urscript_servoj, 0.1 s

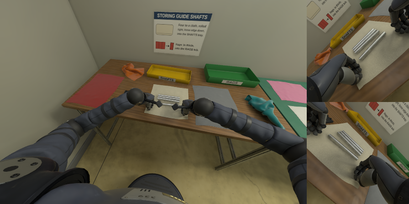R joints 62 38 -76 116 34 -80 65, 516 -86 864, 2 0 -100, 98 18 2, 0, tips 15 42 123, 21 56 124, 4 55 125, -12 55 122, -28 58 109. L joints 40 35 -49 118 28 -87 47, 517 122 865, 2 0 -100, -99 17 -2, 4, tips 15 -39 124, 21 -58 125, 4 -58 125, -13 -56 122, -28 -58 110. Torso joints 655. Base. Head 12 48. Camera 126 16 1365, 65 14 -74, 21 -98 0
servoj([1.0748, 0.6590, -1.3186, 2.0304, 0.5951, -1.3951, 1.1430]) # right
rq_move(255) # right
set_thumb([0.015, 0.042, 0.123]) # right
set_index([0.021, 0.056, 0.124]) # right
set_middle([0.004, 0.055, 0.125]) # right
set_ring([-0.012, 0.055, 0.122]) # right
set_little([-0.028, 0.058, 0.109]) # right
servoj([0.7022, 0.6177, -0.8550, 2.0623, 0.4870, -1.5105, 0.8167]) # left
rq_move(245) # left
set_thumb([0.015, -0.039, 0.124]) # left
set_index([0.021, -0.058, 0.125]) # left
set_middle([0.004, -0.058, 0.125]) # left
set_ring([-0.013, -0.056, 0.122]) # left
set_little([-0.028, -0.058, 0.110]) # left
set_torso([0.655])
set_base([0.000, 0.000, 0.0000])
set_head([0.2120, 0.8373])

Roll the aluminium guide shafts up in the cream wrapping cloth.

servoj([1.0757, 0.6543, -1.3185, 2.0186, 0.5979, -1.3903, 1.1375]) # right
set_thumb([0.015, 0.042, 0.125]) # right
set_index([0.021, 0.054, 0.125]) # right
set_middle([0.004, 0.051, 0.126]) # right
set_ring([-0.012, 0.049, 0.122]) # right
set_little([-0.028, 0.053, 0.109]) # right
servoj([0.7024, 0.6157, -0.8559, 2.0521, 0.4864, -1.5047, 0.8132]) # left
rq_move(255) # left
set_thumb([0.015, -0.042, 0.124]) # left
set_index([0.021, -0.054, 0.125]) # left
set_middle([0.004, -0.053, 0.125]) # left
set_ring([-0.013, -0.050, 0.121]) # left
set_little([-0.028, -0.053, 0.110]) # left
set_base([0.000, 0.000, -0.0002])
